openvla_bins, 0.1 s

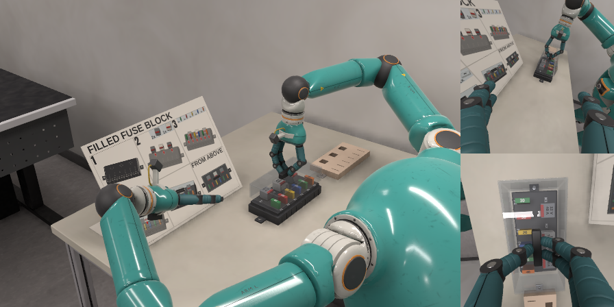R 158 45 1407, -4 90 44, -75 -32 58, 8, tips 0 -13 145, 12 12 146, -12 12 146. L -94 98 1143, 52 3 85, 85 2 -52, 126, tips 0 75 145, 12 -74 147, -12 -74 147. Base. Camera 814, -4 -88 -47

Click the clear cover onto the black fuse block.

127 129 129 129 129 127 0 128 128 128 128 128 128 128 128 128 128 128 128 128 128 128 255 128 128 128 128 128 128 128 128 128 128 128 128
